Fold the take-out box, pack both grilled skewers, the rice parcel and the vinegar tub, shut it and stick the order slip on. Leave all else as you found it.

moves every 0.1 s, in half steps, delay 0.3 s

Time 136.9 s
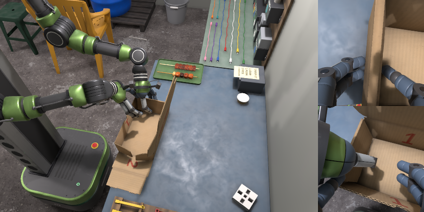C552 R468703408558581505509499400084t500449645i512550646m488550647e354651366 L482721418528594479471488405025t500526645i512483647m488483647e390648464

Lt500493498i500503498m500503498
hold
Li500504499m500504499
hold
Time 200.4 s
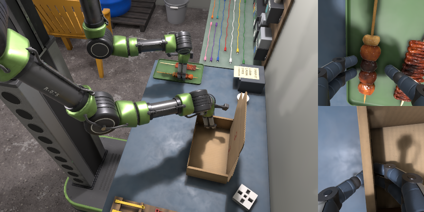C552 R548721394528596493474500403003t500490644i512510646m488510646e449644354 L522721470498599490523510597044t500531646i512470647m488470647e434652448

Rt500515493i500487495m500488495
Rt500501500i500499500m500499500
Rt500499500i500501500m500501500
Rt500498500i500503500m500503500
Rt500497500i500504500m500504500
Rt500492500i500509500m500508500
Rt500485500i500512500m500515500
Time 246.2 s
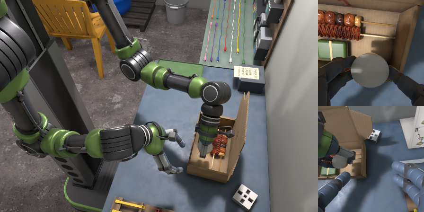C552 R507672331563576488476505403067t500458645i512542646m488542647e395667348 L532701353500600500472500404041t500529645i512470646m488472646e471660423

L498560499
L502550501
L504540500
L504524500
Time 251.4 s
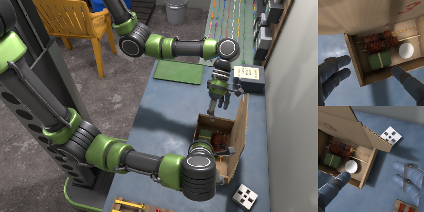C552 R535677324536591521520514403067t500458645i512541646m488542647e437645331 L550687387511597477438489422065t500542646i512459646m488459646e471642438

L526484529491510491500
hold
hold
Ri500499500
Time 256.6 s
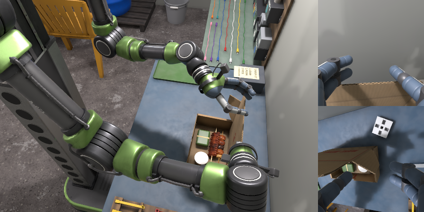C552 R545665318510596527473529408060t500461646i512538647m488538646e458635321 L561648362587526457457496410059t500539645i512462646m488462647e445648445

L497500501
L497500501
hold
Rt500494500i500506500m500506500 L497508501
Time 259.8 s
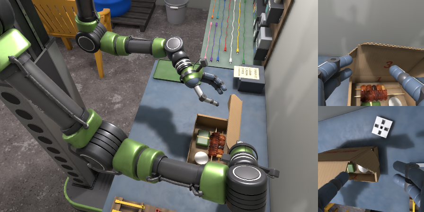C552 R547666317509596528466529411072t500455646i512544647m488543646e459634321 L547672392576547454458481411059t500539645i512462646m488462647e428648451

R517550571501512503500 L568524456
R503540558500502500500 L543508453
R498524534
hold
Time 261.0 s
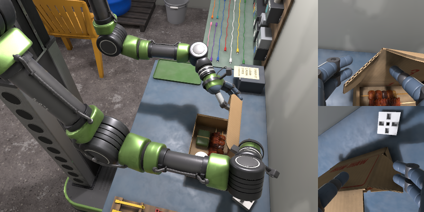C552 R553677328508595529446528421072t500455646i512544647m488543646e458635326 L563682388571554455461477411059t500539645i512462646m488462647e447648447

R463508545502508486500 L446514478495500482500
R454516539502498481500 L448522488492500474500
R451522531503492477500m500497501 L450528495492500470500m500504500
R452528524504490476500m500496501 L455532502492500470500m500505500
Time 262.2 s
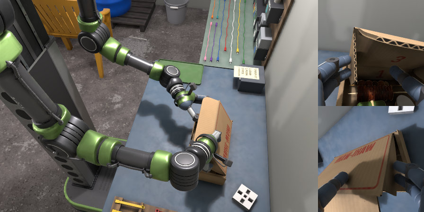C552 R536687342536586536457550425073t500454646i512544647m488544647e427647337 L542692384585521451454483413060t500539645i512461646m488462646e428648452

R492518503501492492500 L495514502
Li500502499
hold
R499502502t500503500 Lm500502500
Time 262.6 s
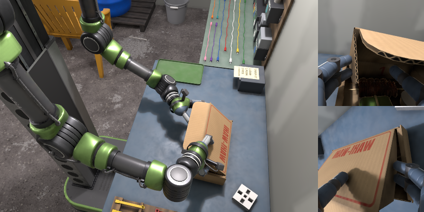C552 R533694342542581542470556422073t500454645i512544647m488544647e425647337 L539699385587507451452487413059t500539645i512462647m488463646e431648451

hold
Rt500498500i500504500m500502500 L491500511500498504500t500508500i500493500m500493500
Rm500503500 L476506535502494516500t500510500i500489500m500489500
Rt500497500i500504500m500503500 L460510561504488530500i500488500m500488500
Rt500498500m500502500 L450512583508484541500i500494500m500492500
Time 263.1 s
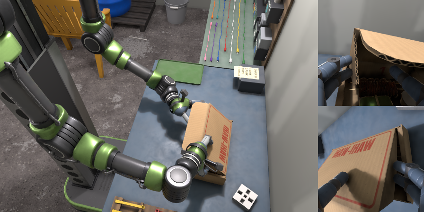C552 R533694343542580542471556422072t500454645i512544647m488543647e425647337 L539699385587507451452487413059t500539645i512462646m488463646e432648451

Rt500498500m500501500 L455504587515480550500m500497500
Rm500501500 L469494585523478561500
L485480579532474567500m500501500
L496464573535474568500
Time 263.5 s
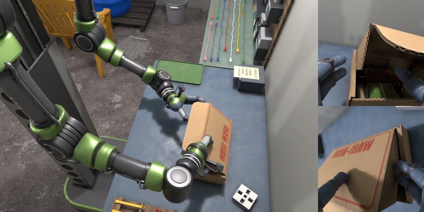C552 R533694342542580542471556422079t500451645i512547647m488547647e425647337 L533701393587520455459482411079t500548645i512451647m488452647e422647454

L500448568537474569500m500501500
Rt500501500 L504428559533478563500
Rm500498500 L506396540526484553500
L506380507517486545500
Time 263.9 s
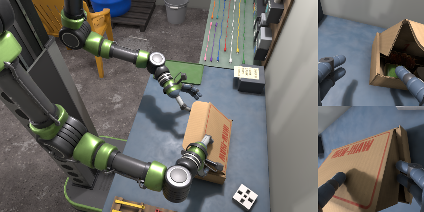C552 R533694343542580542471556422082t500450645i512548647m488549646e425647337 L529699406578557472476485404080t500548645i512451647m488451647e410644454

Rm500498501 L505394460508482541500
L503426420501476538500
Rt500502501 L499462390494468537500
Rm500497500 L497484374493464536500
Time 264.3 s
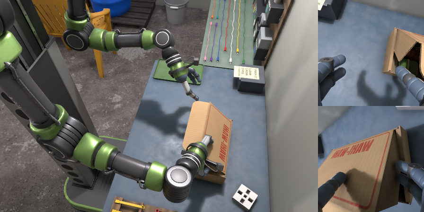C552 R533694343542580542471556422082t500450645i512548647m488549646e425647337 L530684414557582490489495401080t500549645i512451647m488451647e416645453

Rm500497500 L496496367491462535500
Rt500501500m500499500 L496500367490462533500
Rt500503500i500497500m500498500 L495504373491464531500
Rt500506500i500495500m500496500 L497512394493468525500
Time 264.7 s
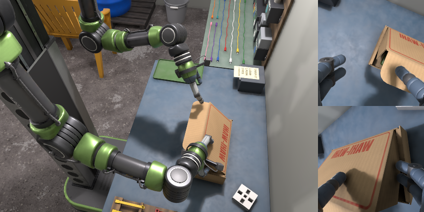C552 R533694343542580542471556422081t500450646i512548647m488549647e425647337 L530676398539592497507494400080t500549645i512451647m488451647e432648452

L498526431500480515500
Rt500506500i500496500m500495500 L499536467506488505500
Rt500506500i500497500m500495500 L499536488517494497500
R500494496 L500528496520496494500
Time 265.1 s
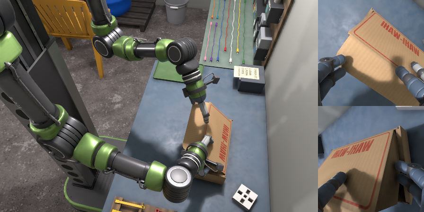C552 R533694343542580542471556422080t500451646i512546647m488549647e425647337 L530677377522598500529493405080t500549645i512451647m488451647e446648443

R505482478t500503500i500499500 Lm500501500
R521464463i500499500
R548436460497498501500t500497500i500504500m500499500 L499502502
R575434479489496506500t500495500i500506500m500503500
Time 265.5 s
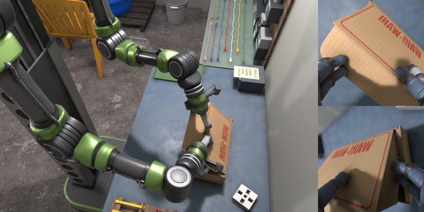C552 R533694342542580542471556422074t500454646i512543647m488548647e425647337 L530682372521598508535501406080t500549645i512451647m488451647e449647440

R597466517467486514500 L499502502500500500500t500501501
R611510556447478525500m500503500 Lm500502500
R617542581434472530500
R608556586434472530500
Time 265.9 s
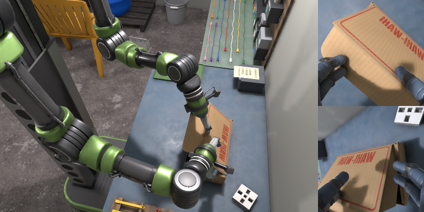C552 R540686337541581541471554421074t500454646i512545647m488545647e432646333 L530683372522597511535503406080t500549645i512451647m488451647e449647439

R583566579443476525500
R553574563460482517500 Lt500499500i500502500
R524582544476490509500 Lt500495500i500504500m500505500
R502580529 Lt500491499i500507500m500507500
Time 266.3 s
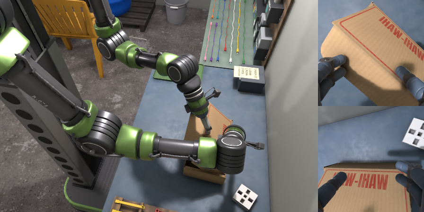C552 R561693348520597513479517404080t500451646i512548647m488548647e463634336 L530683372522597511535503407081t500550646i512451647m488451646e449647439

R487568520
R482548516 Lt500495500i500502500m500503500
R484528511 Lt500499500i500499500m500500501
Lt500501500i500497500m500498500
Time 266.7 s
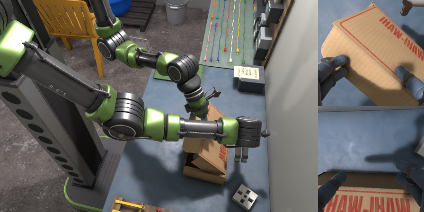C552 R565707355514599500485502401080t500451646i512548647m488548647e471628340 L530683372522597511535503406073t500546645i512456647m488455646e449647439

Lt500502500
Li500497500
Lt500502500m500498500
hold
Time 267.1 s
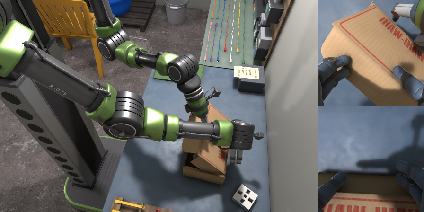C552 R563712357514599500485502401080t500451646i512548647m488548647e470629341 L530683372522597511535503406072t500545645i512456647m488456647e449647439

Lm500498500
R498496499 Li500499500
L498500499
Lt500501500
hold
L497500501
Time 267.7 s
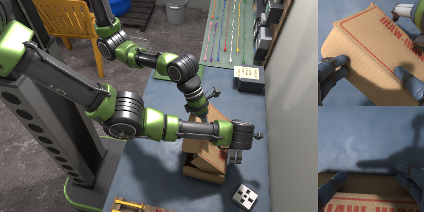C552 R563711357514599500485502401080t500451646i512548647m488548647e470629341 L530683372521597511535503406076t500547645i512453647m488454646e449647439

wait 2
R494498504
R489498506500502500500 L497502501497500501500
R488498508 L498506504489502504500
L498512505477504507500
R495498502 L499516508470506508500
L500520511465508509500
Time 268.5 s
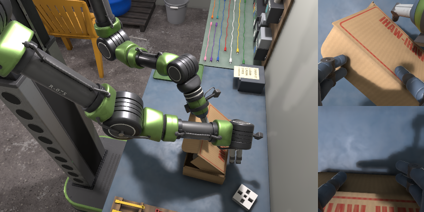C552 R562711358514599500484502401080t500451646i512548647m488548647e469630341 L530684372521597511535503406077t500548645i512453647m488453646e449647440

L504522511463508510500t500501500i500499500m500499500
L507526510463508510500
Rt500499499 L510534507468506508500
L512542503473504506500
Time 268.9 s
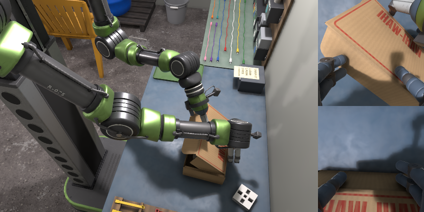C552 R562711358514599500484502401080t500451646i512548647m488548647e468630341 L530686373517599497533491406078t500548645i512452646m488453646e447648443

L507546503479504504500i500503501
L503550503481504503500
L496548505487504501500i500507501
L489544504494502499500i500509501
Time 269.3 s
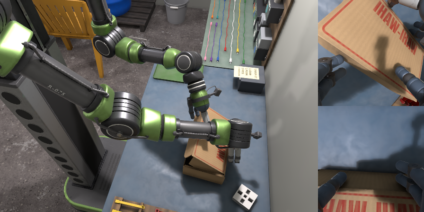C552 R562711358514599499483502401080t500451645i512548647m488548647e469630341 L531691374511597478531476408081t500549645i512449646m488452646e445648445

L488532503507500494500i500510502
Rt500498500 L487520501519500491500i500510502
L484520497531498490500i500510502
L482526496536498492500t500497501i500510501
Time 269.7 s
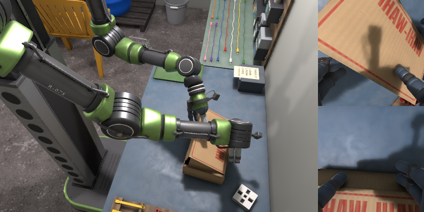C552 R562711358514599499483502402079t500452645i512548647m488548647e469630341 L530699374509595471531470410083t500550645i512447646m488452646e443648447

Rt500497500 L480536495541496492500t500495502
Rt500496500 L479548497543498493500t500493503i500509500
L479556497539498496500t500490503
L478564499535502500500t500486503
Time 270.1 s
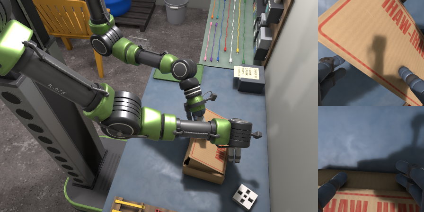C552 R562711358514599499483501402078t500453645i512548647m488548647e469630341 L529698375515597482532478408085t500554644i512451647m488452646e442648447

Rt500496500 L479564502531504505500t500482503i500508499
R501502498500500500500t500495500 L501500498499500502500t500480503i500507499
L502500496501500503500t500479504
L504500495504502502500t500476503
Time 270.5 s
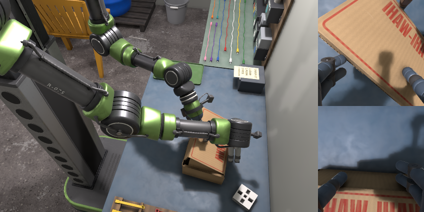C552 R562711358514599499483501402079t500452646i512548647m488548647e469630341 L529698374524597493535485408090t500560644i512453647m488452646e442648447

Lt500479502i500506500
R496496500t500501500 Lt500482500
Rt500503500 L496506505t500482500i500509500
L496506505
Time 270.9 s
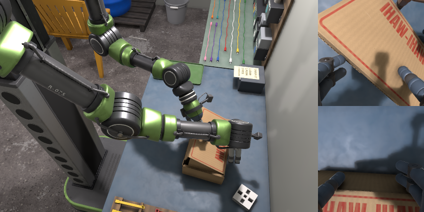C552 R562712357514599499482501402083t500448646i512548647m488548647e469630341 L529698372526596490537481409083t500552646i512451646m488452646e440649448

Rt500503500 L497506503t500488499i500509500
L497504501t500489499
Lt500490499i500509500
L497502501t500491499
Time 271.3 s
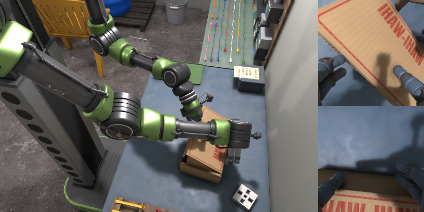C552 R562711357514599499483501402081t500450646i512548647m488548647e468630341 L529697373526596491536482408076t500545647i512451646m488452646e441648447

L497500501t500492499
R497498503500502500500 L497500503501506503500t500493499i500510500
R497500503500506500500 L496502505494510508500t500495500
R494500504500508500500 L493502506488516512500t500497500
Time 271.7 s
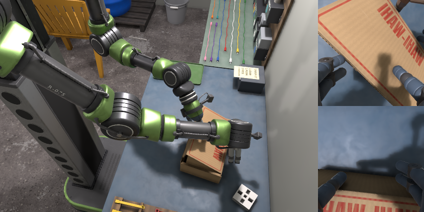C552 R562711357514599499483501402080t500451646i512548647m488548647e468630341 L529697373525596492536483408075t500544646i512451646m488452646e441648447

R491500505500512500500 L492502507483518514500t500498500
R491500505 L490504507480520515500t500499500
R494500504502506501500t500499500 L491504505480520515500t500501500i500507500
L494504504480520515500t500501500i500505500
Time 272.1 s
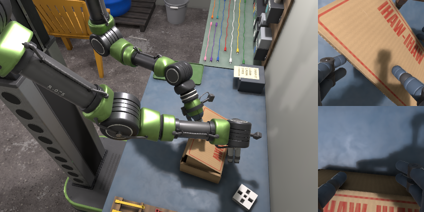C552 R562711358514599498480501402080t500451646i512548647m488548647e468631341 L529696373521597488534482408073t500543646i512453646m488452646e441648447

L498504504481520513500t500501500i500504501
L504508502483516510500t500502500i500503501
L510516498489510506500i500502501
L511522496t500502500i500502501
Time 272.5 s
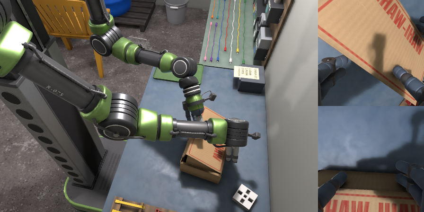C552 R561711358514599498476502403079t500452646i512548647m488548647e466632342 L527697374511596476526474407074t500545646i512456646m488452646e442648447

L506526496501504498500t500502500
Rt500498499 L501526498503502497500i500503501
L499524497t500501501
Li500503501
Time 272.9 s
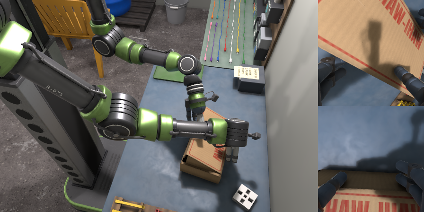C552 R561711358514599499476502403079t500452646i512548647m488548647e466632342 L527698374504595468522468408077t500547645i512453646m488452646e444648446

Rt500497500 L499522497504504500500
Lt500498501
Lt500497501
Rt500497500 L499518497
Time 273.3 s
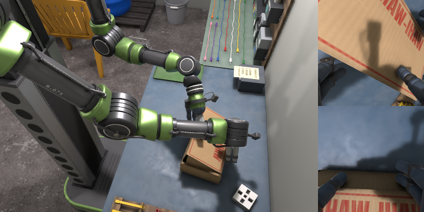C552 R561711358514599498475502403079t500452645i512548647m488548647e467632342 L528698374506595468523468408081t500551645i512452647m488452646e444648446

Rt500497500 L497508501494508504500t500496502i500503501
L498494505483510508500t500495502
Rt500497500 L499488506481510509500
L502486501
R495498502499500497500 L508488497497504501500t500496500
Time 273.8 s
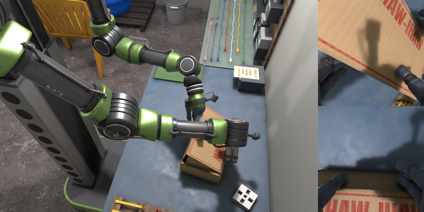C552 R561711358514599499475502403080t500451645i512548647m488548647e467632342 L528698374504594466522466409082t500551646i512452647m488452646e444648446

L514492493502502496500t500500499
L514496493t500502499
Rt500499500 Li500504500
R497500501 L506500496501502498500
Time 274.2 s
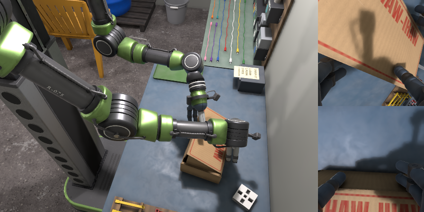C552 R561712358514599498475502403081t500450646i512548647m488548647e466632342 L528697374500592460521461410077t500547647i512451647m488452646e444648446

hold
Rt500500499
L501498498i500504499
hold
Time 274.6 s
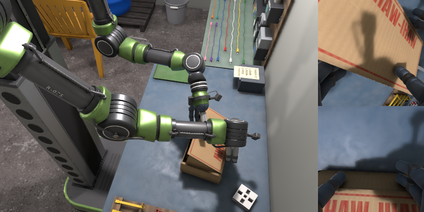C552 R561712358515599498475502403081t500450646i512548647m488548647e465633342 L529697374500592461520461410079t500549646i512452647m488452646e446648446

hold
Rt500500501
L501502498501500498500
L501508498504500495500
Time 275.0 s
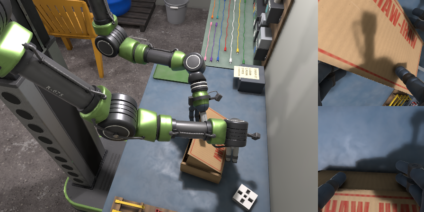C552 R561712358515599498475502403080t500450645i512548647m488548647e466632342 L529697374500592461520462410079t500549646i512452646m488452646e446648446

L502514496509500495500i500504501
L499518497509500495500i500503501
L497520497511498494500
L495520498517498492500
L493516497517498492500
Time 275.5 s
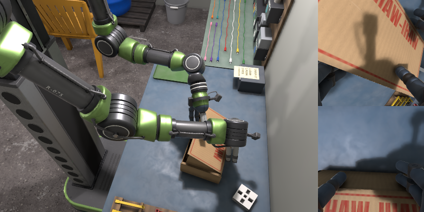C552 R561711358515599498475502403080t500451646i512548647m488548647e466632342 L529698373502593464520464409079t500549646i512452646m488452646e446648445

hold
hold
hold
L501504498t500499500
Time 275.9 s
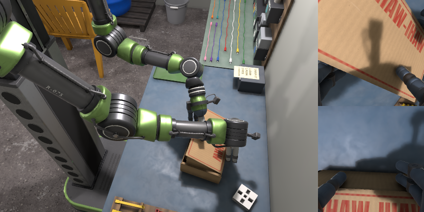C552 R561711358515599498475502403080t500451646i512548647m488548647e466632342 L529700373505595470521469407081t500550646i512451647m488452646e445648446

Li500505500
Rt500500499 L499504497505500498500
L497500497516500494500i500506500
L495498496526498490500
L491502496532496488500t500498500
L488506497532496488500
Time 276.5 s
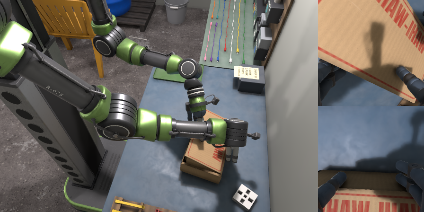C552 R561712358515599498475502403080t500451646i512548647m488548647e466632342 L528701373506596471521471407081t500550645i512451647m488452646e445648446

L487512499529496489500
L489512500526498490500i500507500
Rt500499501 L491510500t500498501
L496506500511500496500
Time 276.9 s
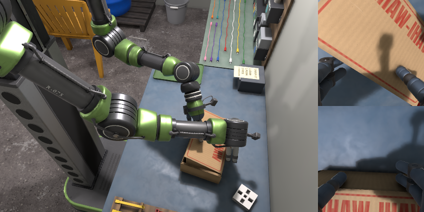C552 R561712358515599498475502403080t500451645i512548647m488548647e466632342 L527701373512598485522483404081t500550645i512451647m488452646e444648445

Rt500500501
Li500503499
Lt500497500
Li500502499
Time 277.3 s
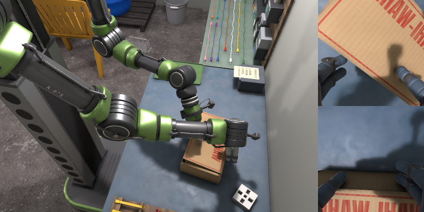C552 R561712358515599498475502403080t500450646i512548647m488548647e466632342 L526702373516599495524491403080t500550645i512454647m488452646e444648445

L497504501504502500500
L496506500507500499500t500497501i500501500
L496508500512500497500
L494512499513500495500
Rt500500499 L496510500512500497500t500496500i500500501
Li500498500
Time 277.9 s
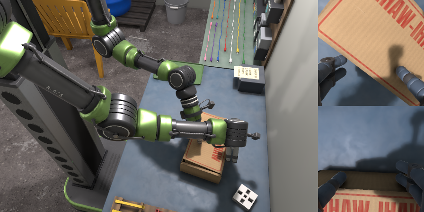C552 R561712358515599499475502403080t500451646i512548647m488548647e466632342 L526703373517599496524492403079t500550645i512454646m488452646e444648445

hold
L497504503i500498500
Rt500501500
Lt500498500
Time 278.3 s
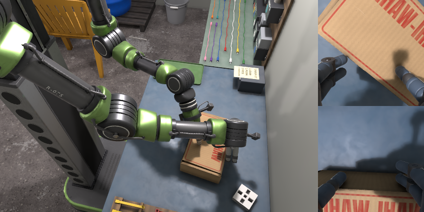C552 R561712358514599499475502403080t500451645i512548647m488548647e465632342 L526704373519598502524497403078t500549646i512454647m488452646e444648444

hold
L497504503503500499500
Rt500501501 L495508502
L494514504505500498500
L494516504
L495516502
